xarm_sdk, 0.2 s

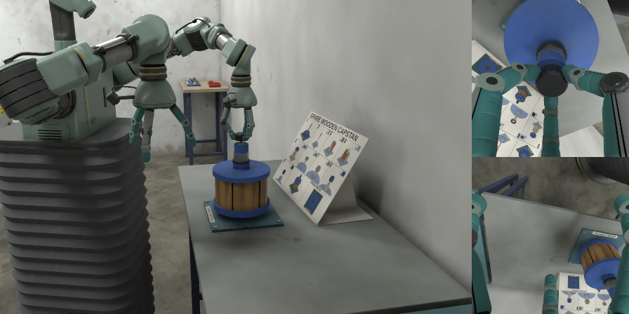R 383 -319 327, 0 0 -100, 0 100 0, 142, tips 0 -82 147, 71 41 147, -71 41 147. L 537 27 265, 0 0 -100, -98 -19 0, 28, tips 0 22 146, 18 -10 146, -19 -10 146. Base. Camera 678 -1242 599, -12 95 -30, 99 12 0
right.set_servo_cartesian([383.5, -319.4, 327.1, 179.9, -0.2, 179.9])
right.set_gripper_position(850)
right.move_thumb(0.0, -81.8, 146.7)
right.move_index(70.7, 40.8, 146.7)
right.move_middle(-70.7, 40.8, 146.7)
left.set_servo_cartesian([536.8, 27.4, 264.7, -179.8, 0.0, -79.2])
left.set_gripper_position(165)
left.move_thumb(0.0, 22.4, 146.1)
left.move_index(18.5, -10.0, 145.7)
left.move_middle(-19.5, -10.1, 145.9)
base.move(0.0, 0.0, 0.0)

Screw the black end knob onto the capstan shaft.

right.set_servo_cartesian([383.7, -319.5, 327.1, 179.9, -0.1, 179.9])
left.set_servo_cartesian([536.6, 28.4, 269.4, -179.9, -0.1, -79.2])
left.set_gripper_position(76)
left.move_thumb(0.0, -2.7, 133.0)
left.move_index(-8.9, 8.9, 126.8)
left.move_middle(8.9, 9.7, 126.1)
base.move(0.0, 0.2, 0.0)
